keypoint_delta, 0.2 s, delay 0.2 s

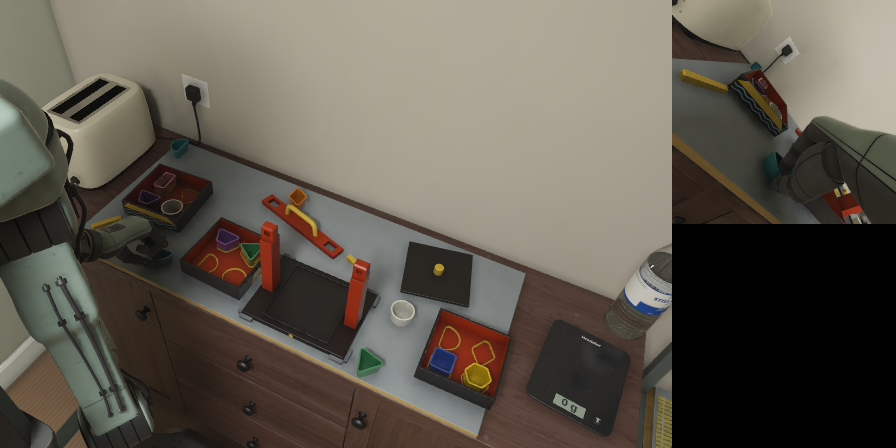R -343 955 773, 41 91 7, 46 -27 85, 0, tips 19 46 149, 22 65 151, 8 52 89, -13 48 79. Base. Camera 1798, 5 72 69, 100 -7 0

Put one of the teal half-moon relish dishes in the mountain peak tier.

R500495500t502512495i503485495m500500496r500500496 B500500500
